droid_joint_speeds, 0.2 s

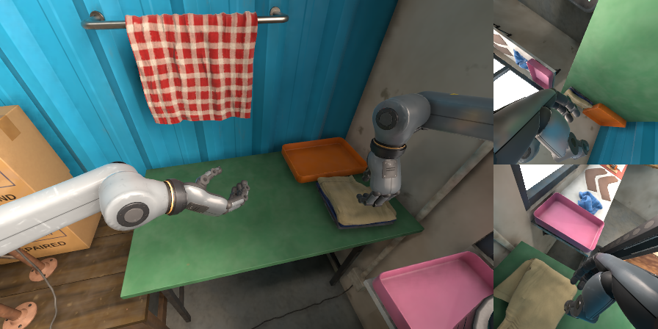R joints 84 107 -95 106 -77 83 20, 435 -421 177, 48 -11 -87, -87 8 -49, 30, tips 17 24 123, 26 70 125, 6 70 125, -15 70 121. L joints 51 65 -55 123 -97 28 57, 480 -42 235, 81 -57 -12, 52 61 60, 45, tips 17 -16 123, 26 -77 124, 6 -77 125, -15 -77 121. Torso joints 639. Base. Head -12 42. Camera 132 -17 600, 73 -15 -67, -21 -98 0

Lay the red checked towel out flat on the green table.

[0.00, 0.00, 0.00, 0.00, 0.00, 0.00, -0.01, 0.69, 0.000, 0.000, 0.000, 0.000, 0.000, 0.000, 0.000, 0.000, 0.000, 0.000, 0.000, 0.000, -0.09, 0.05, 0.03, -0.03, -0.05, -0.22, -0.27, 0.53, 0.000, 0.000, 0.000, 0.000, 0.000, 0.000, 0.000, 0.000, 0.000, 0.000, 0.000, 0.000, 0.000, 0.000, 0.000, 0.00, 0.00, 0.00]
